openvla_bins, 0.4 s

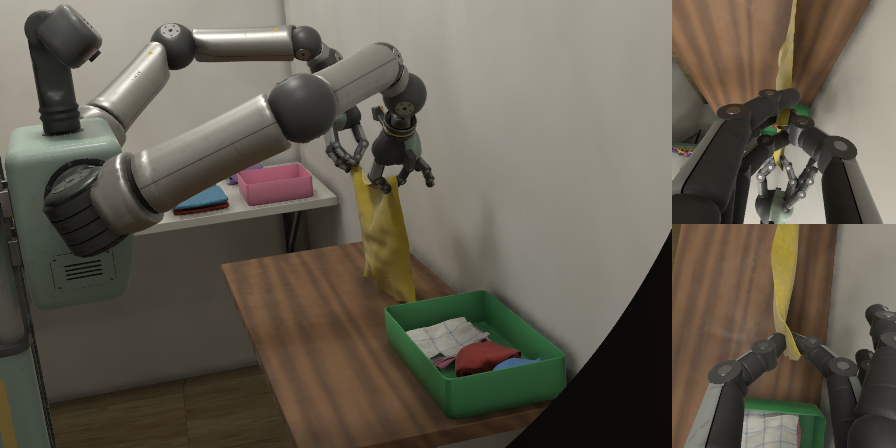R 104 -75 1774, -7 64 76, 89 -31 34, 0, tips 0 -6 146, 23 78 145, 0 8 148, -23 78 145. L 34 -131 1983, 23 95 -23, 95 -17 26, 0, tips 0 4 146, 23 4 145, 0 -12 148, -23 2 145. Base. Camera 686, -9 -96 -27

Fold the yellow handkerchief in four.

127 137 130 128 128 128 1 128 128 128 128 128 128 128 128 128 128 128 128 127 136 130 128 128 128 1 128 128 128 128 128 128 128 128 128 128 128 128 128 128 128
